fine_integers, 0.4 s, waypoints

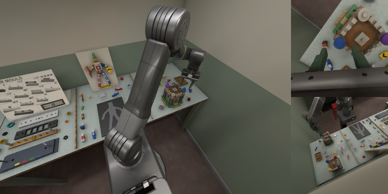R 290 -520 207, 0 0 -100, 71 70 0, 54. Base. Camera -99 -33 743, 58 -25 -77, -39 -92 0
28995,-51953,20725,12173,28956,-38,5363,0,0,0

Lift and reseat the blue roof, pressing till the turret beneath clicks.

29112,-51941,15970,12161,28960,-41,5363,1,-10,0
